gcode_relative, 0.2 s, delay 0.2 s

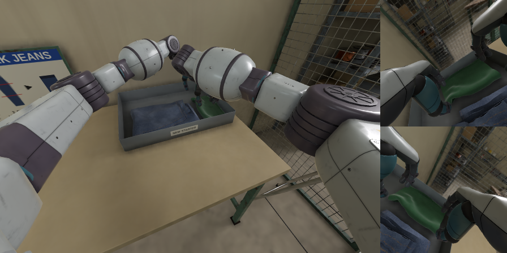R 831 273 932, 4 0 -100, 82 -57 3, 50, tips 21 23 153, 30 93 155, 6 94 155. L 947 410 930, 1 -1 -100, -75 66 -2, 50, tips 21 -23 153, 30 -93 155, 6 -93 155. Base. Head 29 41. Camera 231 40 1321, 66 36 -66, 48 -88 0

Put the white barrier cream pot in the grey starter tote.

T1 G91 G1 X-1.4 Y-0.6 Z4.7 A0.2 B-0.1 C0.0 S50.5
T2 G91 G1 X-1.7 Y-1.0 Z5.0 A0.4 B-0.1 C0.0 S49.9
